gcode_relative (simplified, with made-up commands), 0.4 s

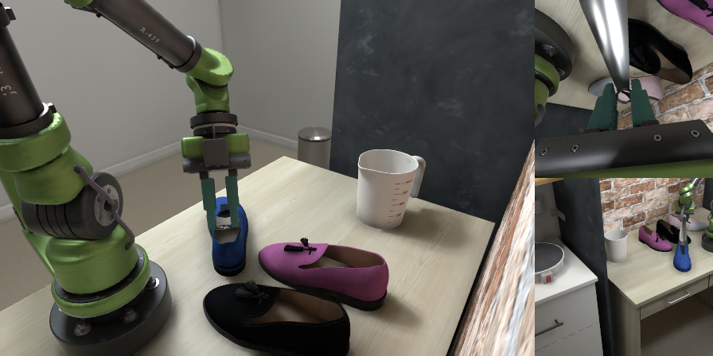R 147 -115 899, -32 -38 -87, 76 -65 0, 22. Camera -88 -424 1176, 64 60 -48, 67 -74 -3

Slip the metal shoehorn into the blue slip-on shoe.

G91 G1 X12.9 Y16.0 Z-40.3 A0.3 B0.4 C0.0 S0.0
